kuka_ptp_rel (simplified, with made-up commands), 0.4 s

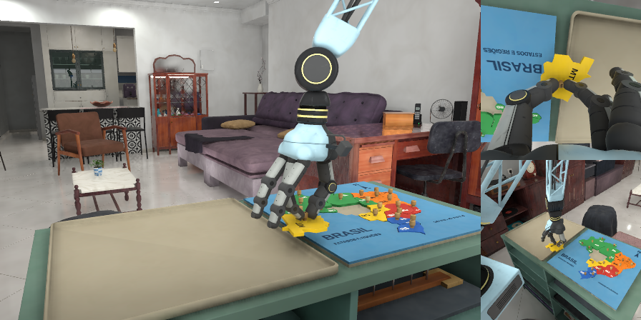R joints 39 42 38 128 -52 27 -36, 560 -44 81, 1 6 -100, 25 97 6, 7, tips 0 -16 175, 30 97 176, 0 14 177, -30 97 175. Torso joints 536. Base. Camera 102 550 326, 73 -66 -19, -67 -74 -1

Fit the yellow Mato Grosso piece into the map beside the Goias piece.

PTP_REL {A1 3.11, A2 -0.41, A3 -3.05, A4 -2.22, A5 4.02, A6 -0.50, A7 6.21}
GRIP(0.0)
SET_thumb({thumb_x 0.0, thumb_y 1.2, thumb_z 0.0})
SET_middle({middle_x 0.0, middle_y -1.1, middle_z -0.1})
SET_ring({ring_x 0.0, ring_y -1.0, ring_z 0.2})
SET_torso({t1 -0.8})
